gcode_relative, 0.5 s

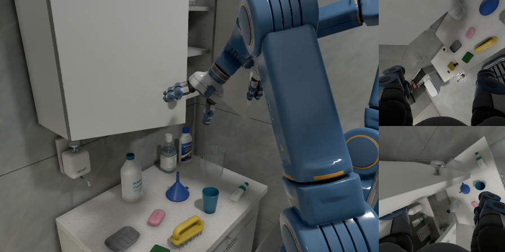R 457 -369 1471, 56 -37 -74, -62 41 -67, 115, tips 0 -72 116, 15 70 117, -15 70 117. L 481 -57 1435, 53 30 -79, -53 -62 -59, 115, tips 0 72 116, 15 -71 117, -15 -71 117. Camera 6 542 1704, 57 -72 -40, -78 -63 3

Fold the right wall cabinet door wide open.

T1 G91 G1 X-43.9 Y-114.5 Z6.8 A11.9 B-1.5 C-20.0 S114.6
T2 G91 G1 X32.1 Y-127.8 Z-44.3 A12.4 B-7.4 C-16.1 S114.6
